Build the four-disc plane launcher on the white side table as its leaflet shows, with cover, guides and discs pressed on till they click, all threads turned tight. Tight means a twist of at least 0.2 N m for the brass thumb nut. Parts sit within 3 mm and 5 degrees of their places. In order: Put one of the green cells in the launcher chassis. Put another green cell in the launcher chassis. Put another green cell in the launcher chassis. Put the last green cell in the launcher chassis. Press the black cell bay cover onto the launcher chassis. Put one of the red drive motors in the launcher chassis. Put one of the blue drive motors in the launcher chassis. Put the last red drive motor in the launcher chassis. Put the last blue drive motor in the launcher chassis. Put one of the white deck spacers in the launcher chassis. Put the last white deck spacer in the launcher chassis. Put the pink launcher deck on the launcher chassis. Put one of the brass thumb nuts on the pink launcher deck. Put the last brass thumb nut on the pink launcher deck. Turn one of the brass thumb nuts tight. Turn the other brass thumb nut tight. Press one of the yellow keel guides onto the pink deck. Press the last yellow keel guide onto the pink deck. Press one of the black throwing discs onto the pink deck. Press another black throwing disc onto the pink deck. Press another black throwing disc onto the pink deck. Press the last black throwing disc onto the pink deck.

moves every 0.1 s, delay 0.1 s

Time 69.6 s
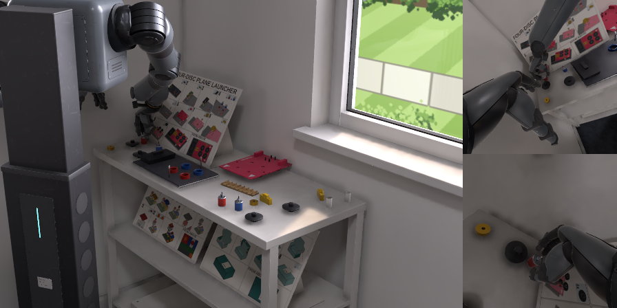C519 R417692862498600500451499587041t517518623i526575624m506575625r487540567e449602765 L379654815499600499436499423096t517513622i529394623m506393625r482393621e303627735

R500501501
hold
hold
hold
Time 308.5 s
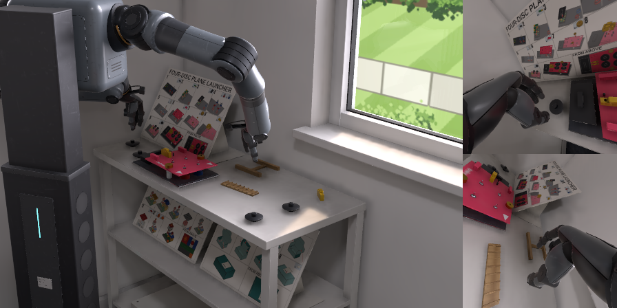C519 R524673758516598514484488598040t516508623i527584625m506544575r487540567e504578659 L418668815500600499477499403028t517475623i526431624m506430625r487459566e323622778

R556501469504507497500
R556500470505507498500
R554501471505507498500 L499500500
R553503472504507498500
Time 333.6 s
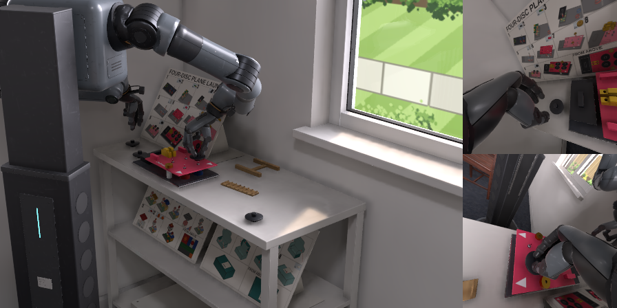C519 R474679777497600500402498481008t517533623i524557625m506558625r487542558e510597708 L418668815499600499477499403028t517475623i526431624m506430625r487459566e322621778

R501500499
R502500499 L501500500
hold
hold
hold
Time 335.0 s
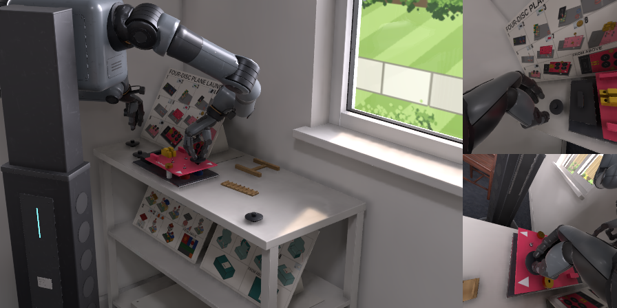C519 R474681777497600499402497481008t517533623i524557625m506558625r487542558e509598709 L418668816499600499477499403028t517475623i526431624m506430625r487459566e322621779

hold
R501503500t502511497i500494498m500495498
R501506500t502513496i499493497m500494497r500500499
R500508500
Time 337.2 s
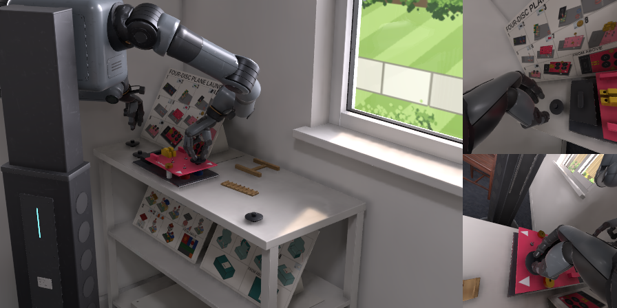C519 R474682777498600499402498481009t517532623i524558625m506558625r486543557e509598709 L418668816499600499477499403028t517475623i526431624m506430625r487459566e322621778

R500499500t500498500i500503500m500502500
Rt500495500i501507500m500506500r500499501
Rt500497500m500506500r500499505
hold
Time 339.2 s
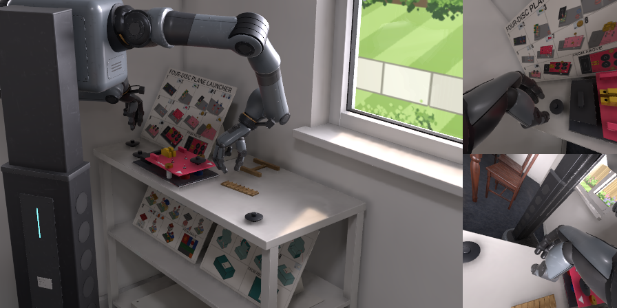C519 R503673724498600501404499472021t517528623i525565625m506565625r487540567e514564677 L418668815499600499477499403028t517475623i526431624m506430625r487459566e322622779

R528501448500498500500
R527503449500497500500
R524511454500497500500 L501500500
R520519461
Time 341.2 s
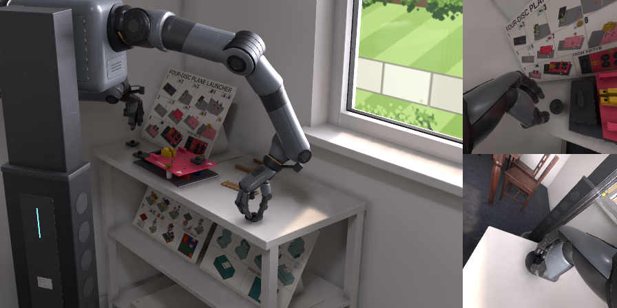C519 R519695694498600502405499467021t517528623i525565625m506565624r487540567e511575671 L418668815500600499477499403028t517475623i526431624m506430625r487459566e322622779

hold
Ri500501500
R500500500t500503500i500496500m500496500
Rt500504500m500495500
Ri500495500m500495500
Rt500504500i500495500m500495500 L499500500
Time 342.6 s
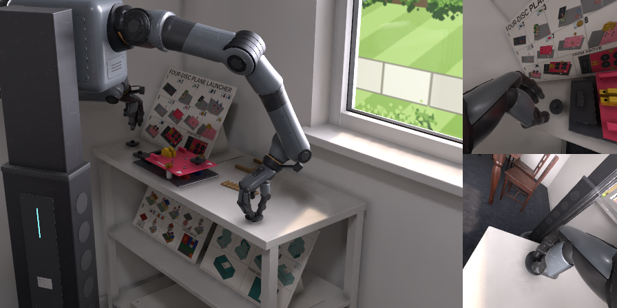C519 R520695694498600502405499467008t517532624i524557625m506557625r487540565e511575671 L418668815499600499477499403028t517475623i526431624m506430625r487459566e322622778

Rr500500497
Rr500500497
hold
R500498500r500501498
R500494500
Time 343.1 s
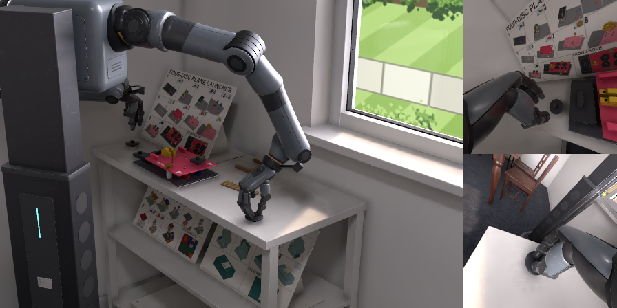C519 R519695694498600502405499467008t517533624i524557625m506557625r487540561e511575671 L418668815499600499477499403028t517475623i526431624m506430625r487459566e322622778

R500486500
R500474500
R500463502
R501452507500501500500r500501499
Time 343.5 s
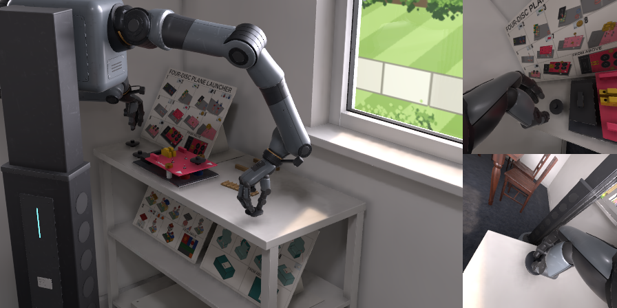C519 R520691694499600502405499467008t517533624i524557625m506557625r487541560e512568671 L418668815499600499477499403028t517475623i526431624m506430625r487459566e322622778

R499454520500502500500t500508498 L499500501
R498470540500504500500i500496499m500496498
R495486555500506501500r500500499
R489496559500507501500t500507498
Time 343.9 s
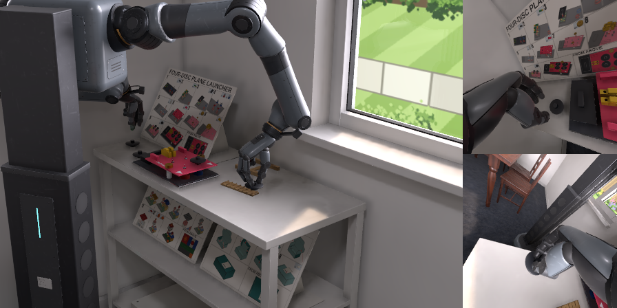C519 R519673700499600502405500469008t517533624i524557625m506557625r487542559e513552676 L418668815499600499477499403028t517475623i526431624m506430625r487459566e322622779

R481499556501506500500
R470500551501504500500
R462499546500503500500 L500499499
R456499544500503500500
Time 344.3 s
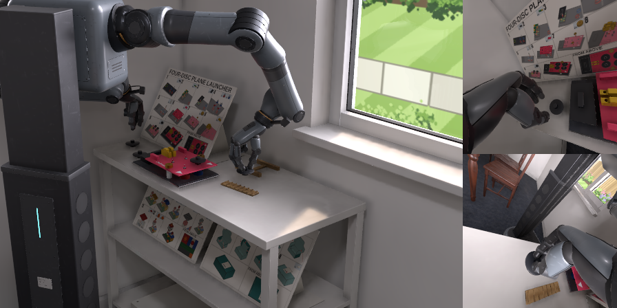C519 R511671727499600502402499478008t517533624i524556625m506557625r487542558e514562677 L418668816499600499477499403028t517475623i526431624m506430625r487459566e322622779

R454500542 L500500500
R455500540501501500500
R454500540
R453500540500501500500
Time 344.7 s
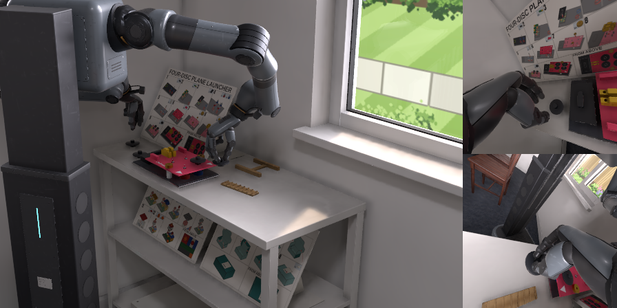C519 R492670745499600501402499480008t517533624i524556625m506557625r487542558e515573682 L418668815499600499477499403028t517475623i526431624m506430625r487459566e322622779

R454500540
R457499538 L499500501
R461499533 L499500500
R471501523
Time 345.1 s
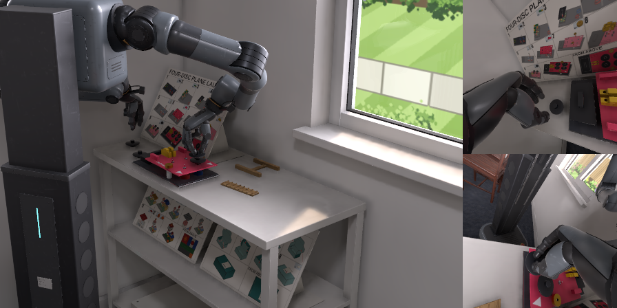C519 R473670761499600501402499481008t517533624i524556625m506557625r487542558e514586693 L418668816499600499477499403028t517475623i526431624m506430625r487459566e322622779

R482501514 L501500499
R493500506
hold
hold
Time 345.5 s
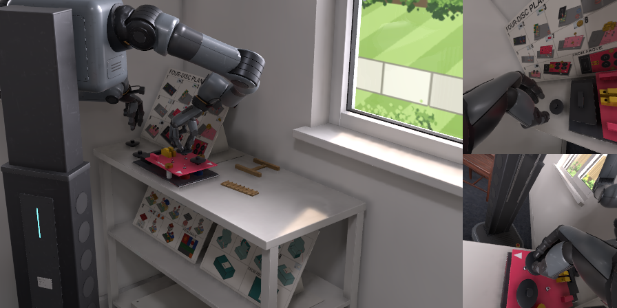C519 R464670769499600501402499481008t517533624i524556625m506557625r487542558e513592700 L418668815499600499477499403028t517475623i526431624m506430625r487459566e322622778

hold
R500511500
R500521500500500501500
R499521500
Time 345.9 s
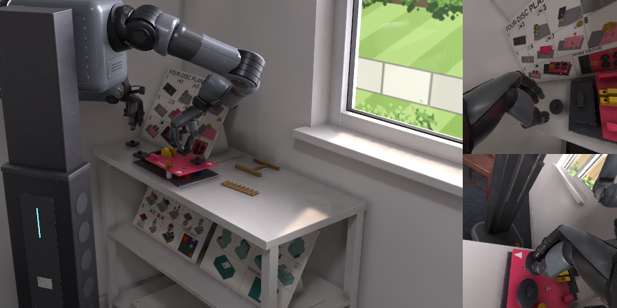C519 R464671768499600501402499481008t517533624i524556625m506557625r487542558e513593700 L418668815499600499477499403028t517475623i526431624m506430625r487459566e322622778

R499513501 L499500500
R500507500
L499499500
hold
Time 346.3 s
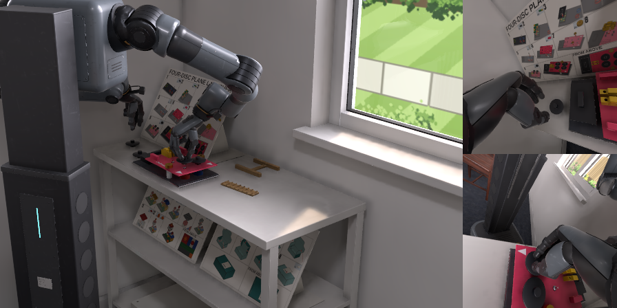C519 R464678769498600501402498481008t517533624i524556625m506557625r487542558e511596701 L418668815499600499477499403028t517475623i526431624m506430625r487459566e322622778

Rt502507499
hold
R499501500
R499502500499500499500i500497499m500496499
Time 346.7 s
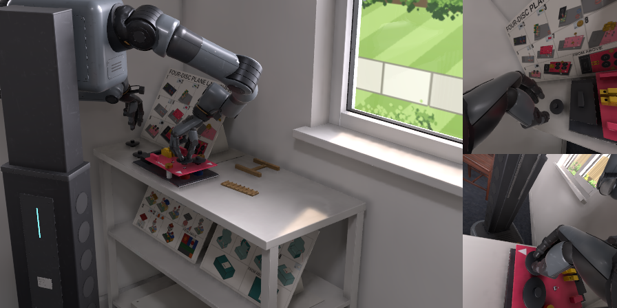C519 R464679769498600501402498481008t517532624i524556625m506557624r487542558e511596701 L418668815499600499477499403028t517475623i526431624m506430625r487459566e322622778

R499504500t500506498i500498499m500497499r500500501
R500506500
R501505500
Ri500497499r500500501 L501501500
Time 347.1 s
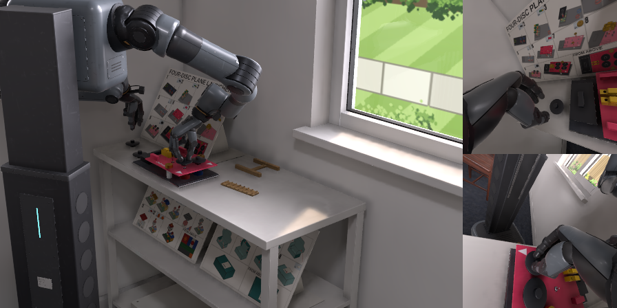C519 R463680769499600500402499481008t518532624i524556625m506557624r487542559e511597702 L417668815499600499477499403028t517475623i526431624m506430625r487459566e322622778

Rt500507498m500497499 L501501501
Rt500508498r500500499
L500500501
R502501500
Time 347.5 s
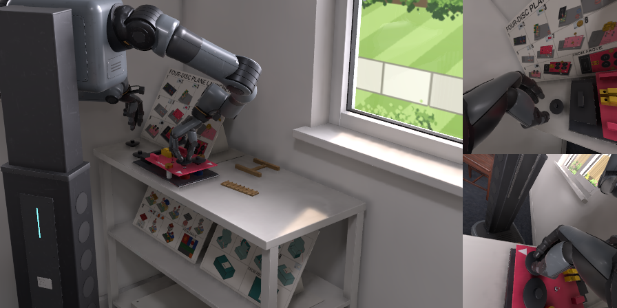C519 R463680769499600500402499481008t518532624i524556625m506557624r487542559e511597702 L418668815500600499477499403028t517475623i526431624m506430625r487459566e322622778

R503498500
R502500500
R500503500
R500504500
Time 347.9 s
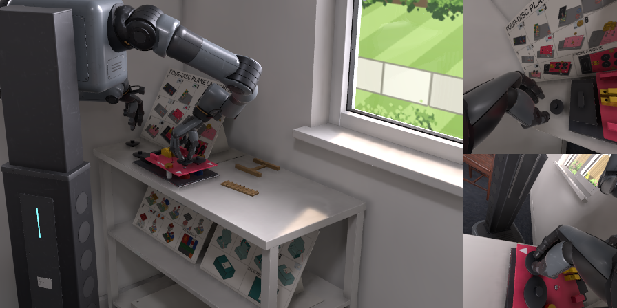C519 R464680769499600500402499481007t517533624i524556625m506557625r487542558e511596702 L418668816499600499477499403028t517475623i526431624m506430625r487459566e322622778

R501503499
L501500500
R500503500 L500500501
R501502500 L501500500
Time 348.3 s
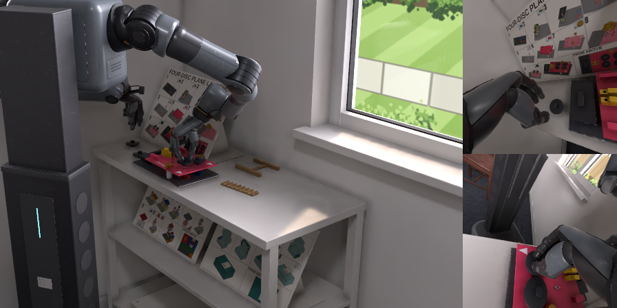C519 R464680769499600500402499481007t517533624i524556625m506557624r487542558e511597702 L418668815500600499477499403028t517475623i526431624m506430625r487459566e322622778

R500500500
R500498500
R499500500t499507498
R500503500
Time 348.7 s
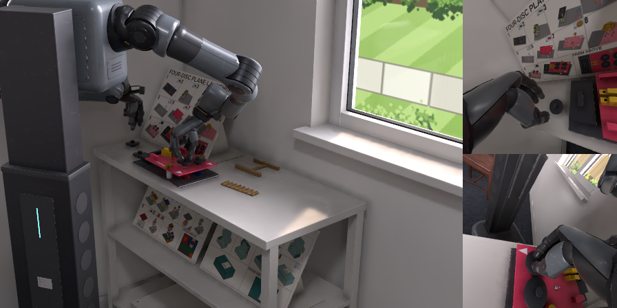C519 R464679769499600500402499481008t517533624i524557625m506557625r487542558e511596702 L418668815499600499477499403028t517475623i526431624m506430625r487459566e322622778

R500504500
Rt500507498
Rt500508498m500496499
hold
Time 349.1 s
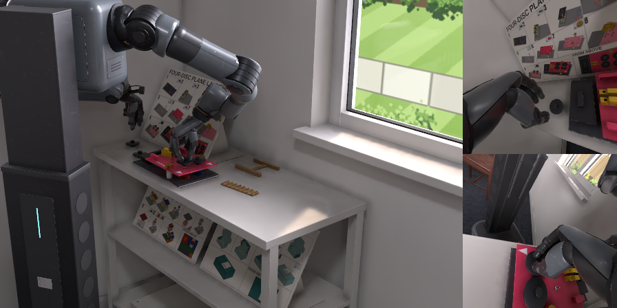C519 R464680769499600500402499481008t517532624i524556625m506557624r487542558e511597702 L418668815500600499477499403028t517475623i526431624m506430625r487459566e322622778

R500502500
R499500500 L499500501
R499498500
R499500500
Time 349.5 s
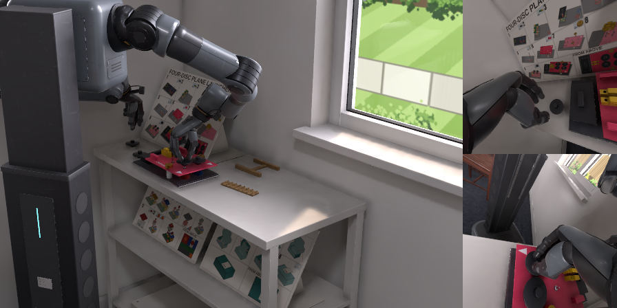C519 R464679769499600500402499481008t517532624i524556625m506557625r487542558e511597702 L417668816499600499477499403028t517475623i526431624m506430625r487459566e322622778

R500503500
R500504500
hold
R501500499 L501500499
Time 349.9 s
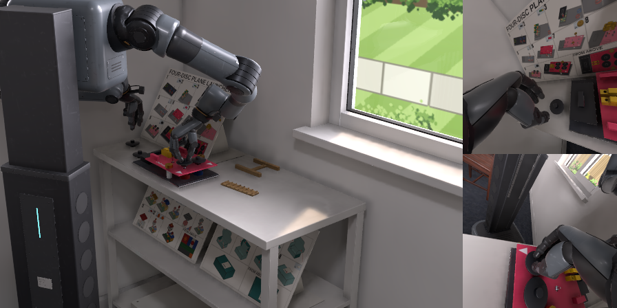C519 R463680769499600500402499481008t516533624i524556625m506557625r487542558e511597702 L417668816499600499477499403028t517475623i526431624m506430625r487459566e322622778

hold
hold
R500503500t501509497m500495497 L500500500
R500507500t502514496i500495498m500492496
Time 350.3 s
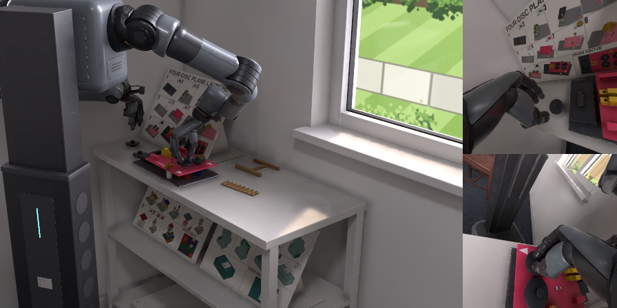C519 R464680769499600500402499481008t516533624i524556625m506557625r487542558e511597702 L418668815499600499477499403028t517475623i526431624m506430625r487459566e322622778

R500509500i500494498r500501499
R500510500
R500513500
R500514500
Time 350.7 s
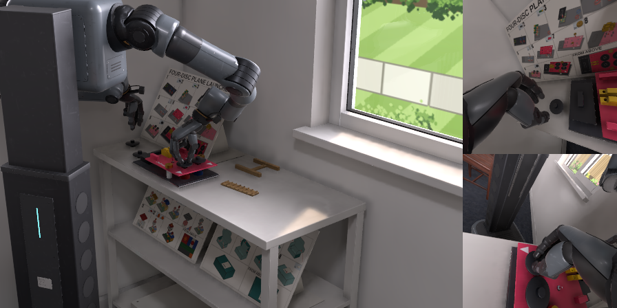C519 R464682769499600500402499481007t517533623i524556624m506556624r486543557e510598702 L418668815500600500477499403028t517475623i526431624m506430625r487459566e322622778

R500515500 L500501502
R500514500
R500509499
R500504499
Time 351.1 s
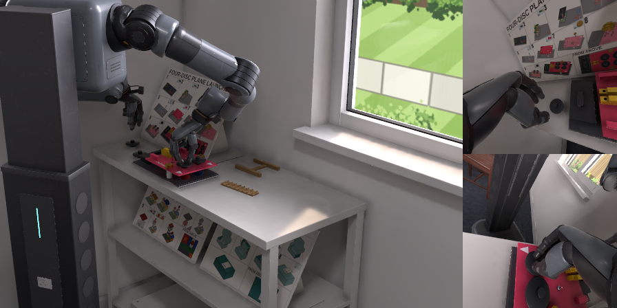C519 R463682769500600500402500481007t517533624i524555624m506556624r486543557e510598703 L417668815500600500477500403028t517475623i526431624m506430625r487459566e322622778

R500500500
R500498500
R500497499
Ri499493498r500500499
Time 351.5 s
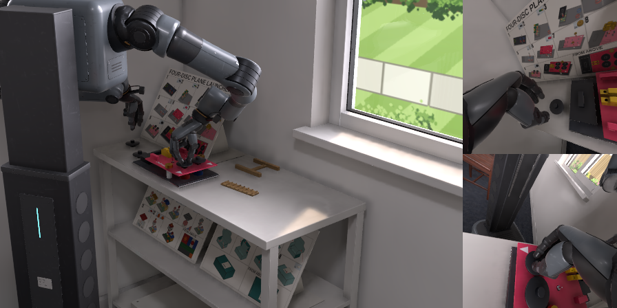C519 R464682769499600500402499481007t517533624i524556625m506556625r486543557e510598702 L418668816499600499477499403028t517475623i526431624m506430625r487459566e322622778

R500498499 L501500500
hold
Rt501510497i500495498m500495498
Rt500503499i500498499m500498499
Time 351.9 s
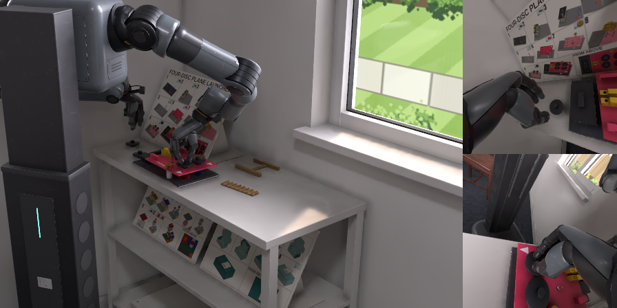C519 R464681769499600500402499481007t517533624i524556625m506557625r486543556e510597702 L418668816499600499477499403028t517475623i526431624m506430625r487459566e322622778

Rt500499500i500501500m500501500
Rt500499500i500501500
Rt500498500i500502500m500502500
Rt500498500i500503500m500502500
Rt500495500i501507500m500507500r500499502
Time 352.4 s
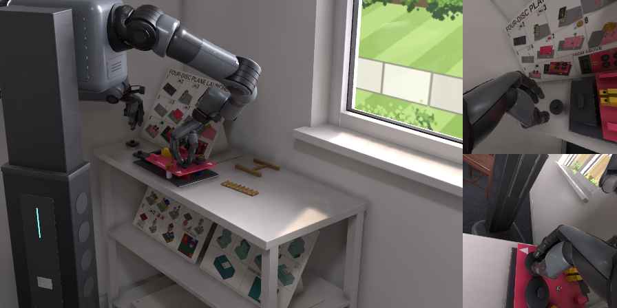C519 R464681768499600500402499481011t517531624i524558625m506559625r486543556e510597702 L418668816499600499477499403028t517475623i526431624m506430625r487459566e322622778

Rt500496500i501508500r500499505
Rt500499500r500497507
R499500501i500503500r500498507 L499500500
R499499501r500499505 L499501501t500498500i500502500m500504500
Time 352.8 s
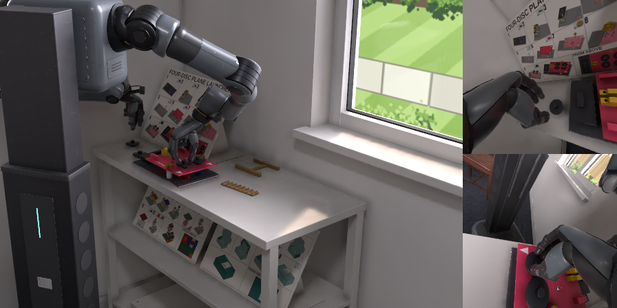C519 R464681768499600500402499481021t517527624i525565625m506565625r487541561e510597702 L418668816499600499477499403028t517475623i526431624m506430625r487459566e323622778

R500493500r500500503 L500507504500499500500i500501500m500502499
R502485499500502500500 L501515510500498500500t500492498i500503499m500504498r500500499e504499502
R510480498500507500500m500500499r500500501 L504524518501497500500t499498500i500503500m500502500r500501500e509500504
R518479496500514500500 L506530523501497500500t500495499i500502500m500503500r500500499e514501504
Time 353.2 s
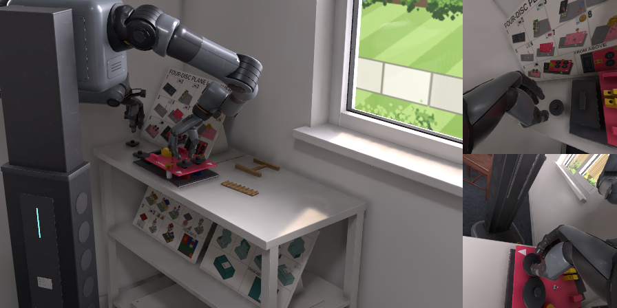C519 R464677768499600500401499483021t517528624i525566625m506565625r487540566e511595701 L418673819499600500479499402021t517471623i525433624m506434624r487459566e323622779

R527485493500521500500 L505530517t501490497i500505499m500506498r500500497
R533491491500525500500 L504524508t500501500i500499500m500501500r500500501
R535494490501526500500 L502514501i500500501m500498501
R534495491501526500500 L500505499t499507502i500498501
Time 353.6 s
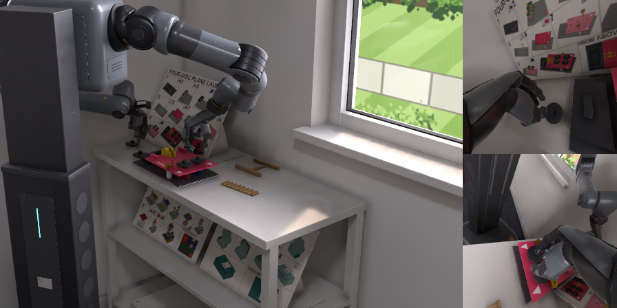C519 R477671766499600500401499515021t517528624i525566625m506565624r487540566e514586691 L420684825499600500481500402014t517466622i525435624m506438623r487460565e328623779

R534495491501527500500
R533495492500527500500 L498500501500499500500
R531495493500525500500
R528496494501522500500
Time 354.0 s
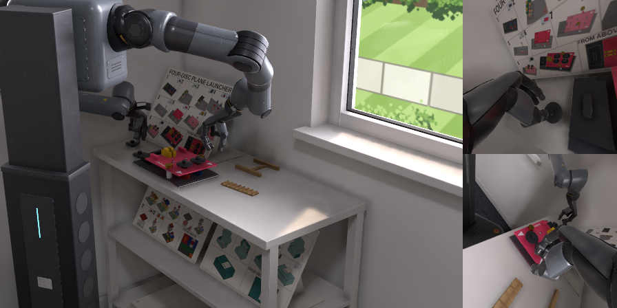C519 R491669762499600501415499552021t517528624i525566625m506565624r487540566e514576680 L420685825499600500482500402021t517472623i525434625m506435625r487460567e328623779

R523497494501518500500e496489485
R516498496500512500500
R508499498500506500500
L500500500
